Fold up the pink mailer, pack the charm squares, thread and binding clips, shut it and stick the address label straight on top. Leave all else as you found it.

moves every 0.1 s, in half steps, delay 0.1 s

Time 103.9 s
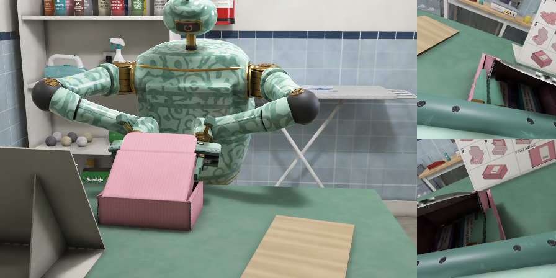C514 R442601570481528406403510522002e385559621 L490599560487528405401489510002e562562588

R497500501
hold
L500498500500500500500
hold
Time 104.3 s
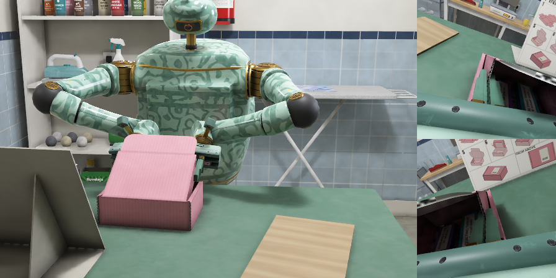C514 R442601571481528406403510522002e385559622 L490599561487528405401489510002e562562588

hold
hold
R498500499501502498522 L502500501499500502522
hold
hold
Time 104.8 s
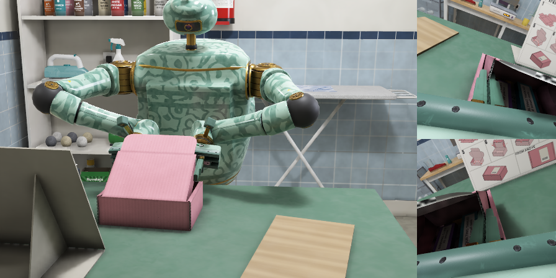C514 R442601570481528406403510523024e385559622 L490599561487528405401489510024e562562588

hold
R499500502 L499498502
R502500512 L502500510
R502498520500498500500e492520508 L506500518e507524505
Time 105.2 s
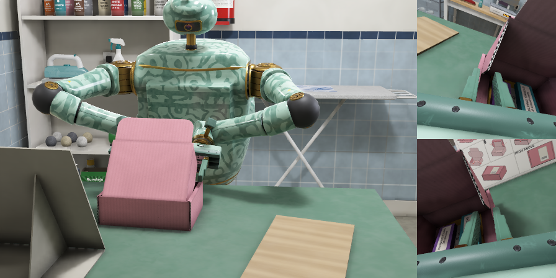C514 R442602571481528406403510523024e385560622 L490599561487528405401489510024e562562588

R481494525508484497500e450486538 L515498515503504499500e527512507
R453492524518466492500e398442585 L526498506509512499500e552484511
R439484522525454491500e374426628 L527494503512518498500e569466516
R443476518528450496500e385440654 L529496503513520499500e575468522
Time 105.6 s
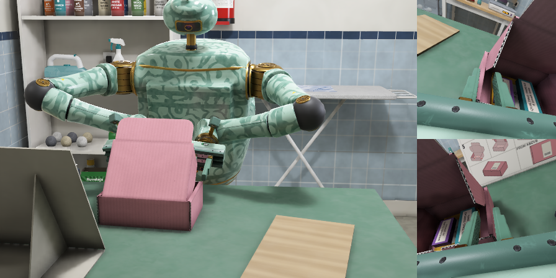C514 R436601575496538407401512509024e367552637 L494599563481532407402488516024e572561591

R452464506527448503507e416450647 L530496500513520501500e579468528
R470444483521446517500 L533494499514522502500e584460537
R486426460514446529505 L535494499517522501500
R497418445511448537500e525398497 L532496500522524505500
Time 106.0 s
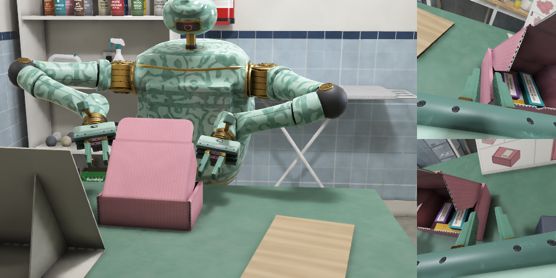C514 R427593574524555420403505475036e357538657 L500598563468541415405486529024e589553599

R498418441510450539506e540396482 L528498501525524508495
R496418442507454540500e545412475 L518500503529524514500
R495420444506456539506e537452468 L511502505533520520497
R509428447507454540500e538480451 L503502503536518523500
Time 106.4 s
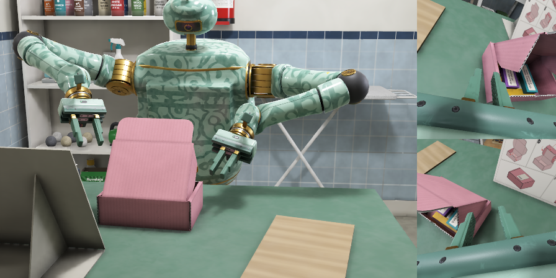C514 R426576561532568434420482443048e365521652 L505598563451552430413472541016e602547610

R526434448509452541503 L497504503538516524496
R559448457509456536500 L494504504539516527500
R587466469507464531500 L492504503541514528500
R572482482505478519500 L493500501530508521500e503492503
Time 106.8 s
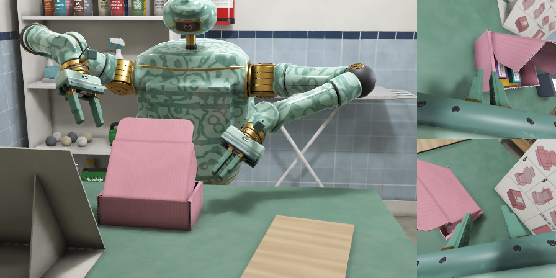C514 R434564551531581450450469419051e379516637 L505599564433556452426446540012e606544615

R533494494501490507500 L496496500e508518506
Le508528506
Le507532505
Le508538508
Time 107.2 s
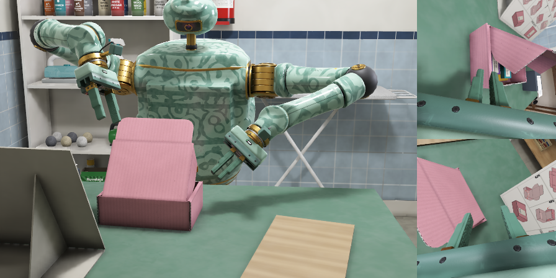C514 R441562550529583453458467415051e382516635 L504598564428556458430438536012e607548616

Le508534508
R506498500501500503503 L501500503501502503497e505532509
R543498496503492508500 L496502505517506511500e501518503
R586496490503484514500e571482458 L492502503530510521500
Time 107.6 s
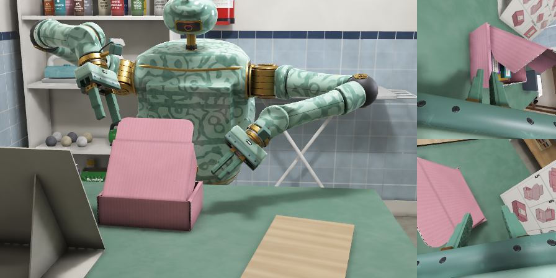C514 R442562549529584454458467415054e385514633 L504598564427556460432436536008e608554617

R609500487504480517500e592482451 L490502502536510528500e495516496
R609496487504480517504 L490498502536510528492e494536498
R606496490504480517500 L489498506538512529500
R602496488502480516500 L488494504536512528500
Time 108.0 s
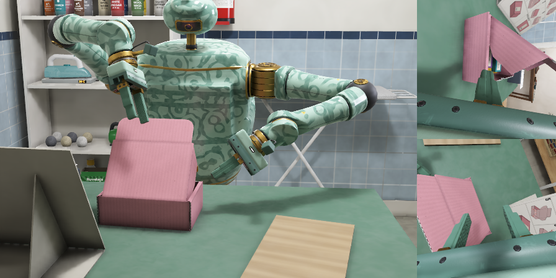C514 R464562547525588460475466409058e406512623 L502599564415548479448417521000e607560616

R568498491500486511500 L492494503525508519500
R527498498 L497496503
L497496503501500503500
hold
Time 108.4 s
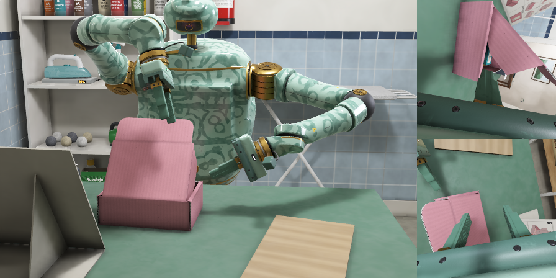C514 R476561546522590463485465407058e415513620 L501598564409541490458410511000e606564615

hold
hold
hold
hold
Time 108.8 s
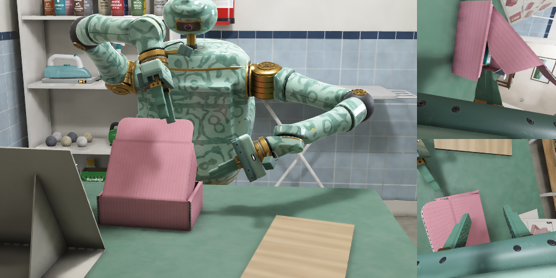C514 R476561546522590462485465408058e415513620 L501598564409540490459409511000e606564616

R498498499
hold
hold
hold
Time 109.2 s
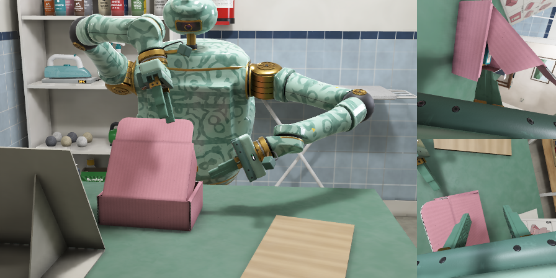C514 R476561545522590462485465408058e415513620 L501598564409540490459409511000e606564616

R504514517504500502500 L471508501500498500500
R506528533506498500500 L445516503
R506532544510498498500e484494507 L439514505500498500500
R507526551512500496500 L454510507
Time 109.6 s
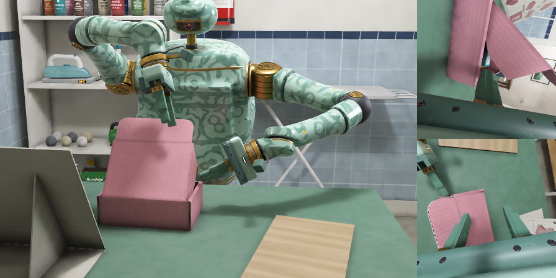C514 R476566551522591466485469406058e413513621 L492601565409540489459409510000e601565610

R511518558514500497500 L476514505
R512516561515500500500 L494520504
R508516553512500498500 L500520500
R507516546507498499500 L499514502
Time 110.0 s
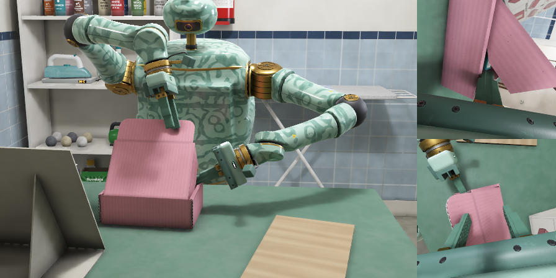C514 R478570562524594474485478404058e409511623 L489604565409540488459409510000e599567609

R505518535504498500500 L501514503
R503524523
R504532517
R503538514e497502501 L499510502
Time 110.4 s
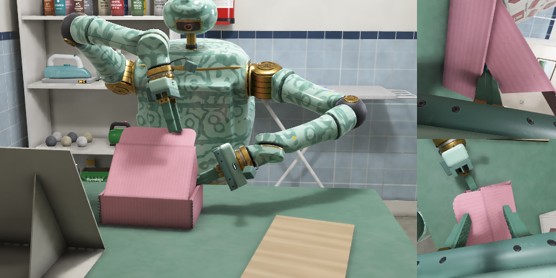C514 R479575568524594476485479403057e408511623 L489604565409540488459409510000e599567609

R501542509497500501500
R501544503493500501500
R499540497490500502500
R499534491488500504500
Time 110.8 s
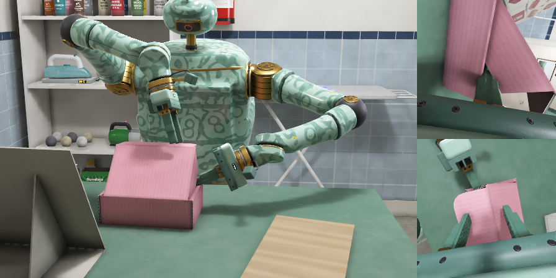C514 R479583569524593472485475404057e407512623 L489604565409540488459409510000e599567609

R498532484486500503500
R498532480486500503497
R495528476486500503500
R495522474485500505492
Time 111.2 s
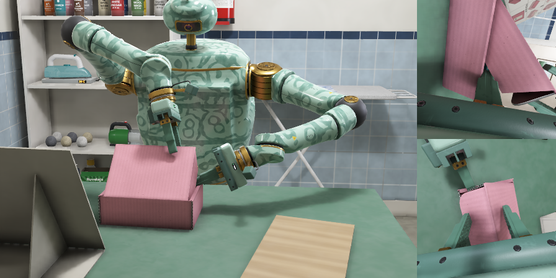C514 R479588565522590463486466407055e409513622 L489604565409539488459409510000e599568609

R495516474486500503500
R495510476488500502492
R496506479490500502500
R496504483493500501493
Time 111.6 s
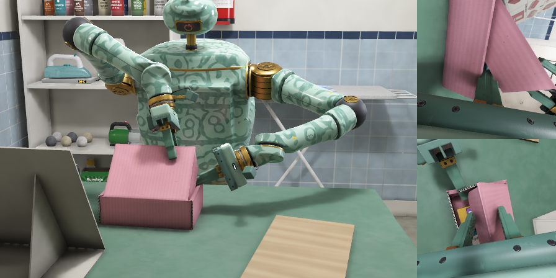C514 R478590561521587456487458410041e410514621 L489604565409539488459409510000e599568609

R498504490
R498504499500502500525
R500496504506502500500
R501482509513500499522
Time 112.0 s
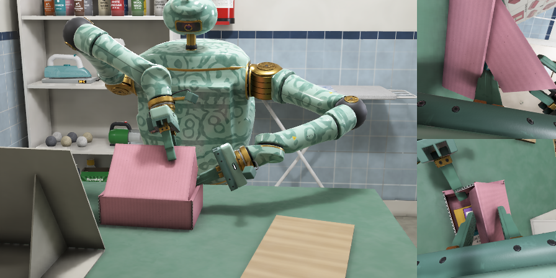C514 R478590561521588457486459410060e410514621 L489604565409539488459409510000e599568609

R501462513520500498500
R502448516526500495500e493494506
R503432503524500495500e502490505
R500428489519498495500 L499508502
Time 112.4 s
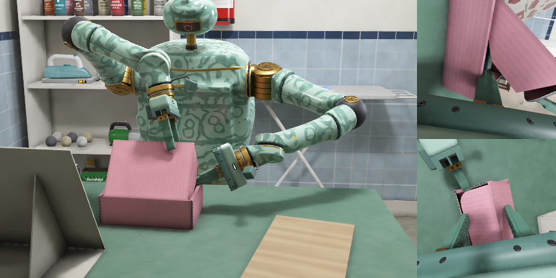C514 R478580564523593471485474405062e409513622 L489604565409539488459409510000e599568609

R500450489512498498500 L499500502
L503490503
L516482502
L530478500
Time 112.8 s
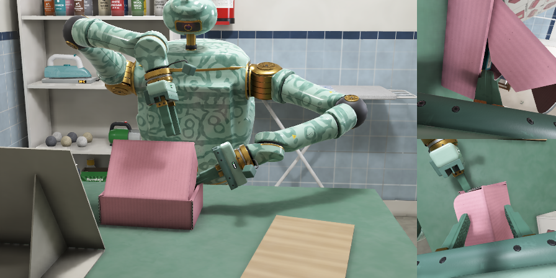C514 R478574562524594477485480403062e410513622 L490603565409540489459409510000e600566610

L540478493
L540482482
L523488460e497496497
L501494440e474500474
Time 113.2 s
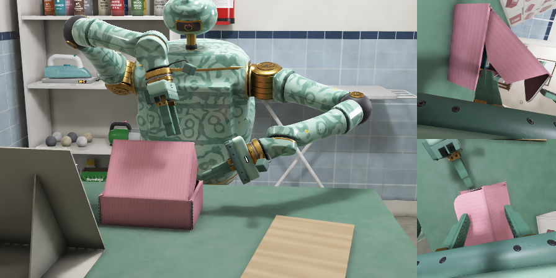C514 R479574562524594476485479403062e410513622 L498599561409540488459409510000e603565612

L481502431e459514464
L473506439e454524464
L480504464e470518479
L492500488e488508493
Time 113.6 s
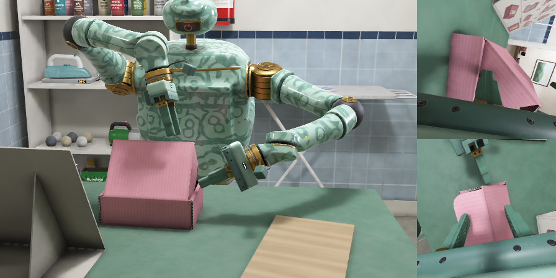C514 R478574562524594476485479403062e410513622 L494600549409540489459409510000e595568605

hold
hold
L500500500
hold
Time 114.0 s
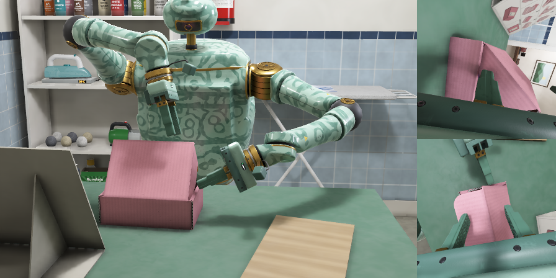C514 R478574562524594476485479403062e410513622 L494600548409540489459409510000e595569606

hold
R499500502
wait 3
R504516512 L490506504
R506534522 L482514508500498500500
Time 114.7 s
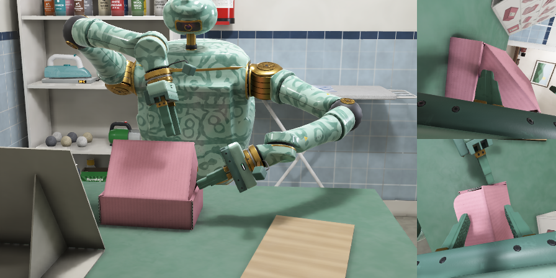C514 R479575563524594476485479403062e410513622 L493600549409540489459409510000e595569605

R506546526 L484520507
R505546526 L494522504
R503546523 L497520501
R501546518e500508496 L497522501
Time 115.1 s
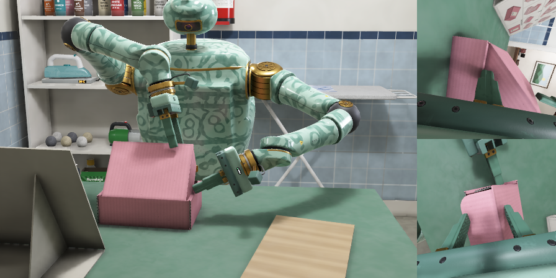C514 R480585568524594476485479403062e408515621 L491603549409539487460409510000e594571605

R500546506498500499500e502506496 L497522501
R499546493493500501500
R498536484490500502500
R497526481488500502493
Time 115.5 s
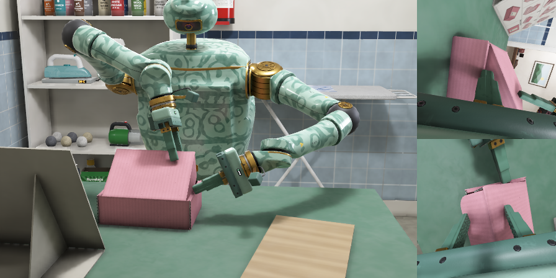C514 R480594568523593472486474404062e410516620 L491603549408538487461409510000e594572605

R496518479487500501500
R496514483486500503495
R497516492488500504500
R500520500490500502497
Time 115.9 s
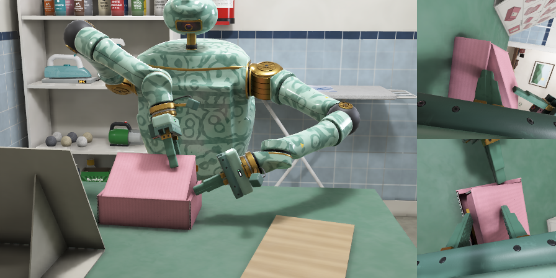C514 R479597566522590463486465407052e411515620 L491603549409539487460409509000e594572605

R500524506
R500522511498500499497
R500518511
R500512511503500499508
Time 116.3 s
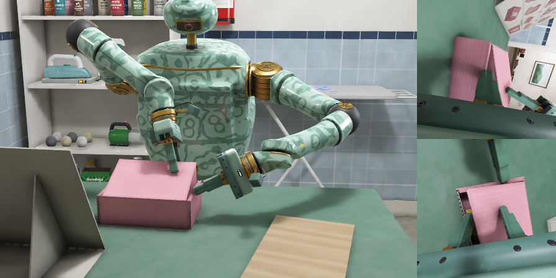C514 R479601567522589460486462409048e412515620 L491604549409539487460409509000e594572605

R501510513511500500500
R501510518516500498515
R502514520516500498500 L495502502
R504520521512500496500 L498490504500500494500
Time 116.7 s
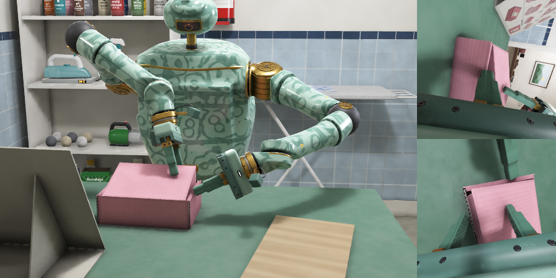C514 R480603570522592467486470406068e411517619 L491604549409539488460409509000e594571605

R504526517512500498500 L506476502500500485500
R502526512510500498500 L514466502501498477500
R500526504e503516493 L519462501502496468500
R501526503503500499497e508510492 L519462501501494466500e498420488
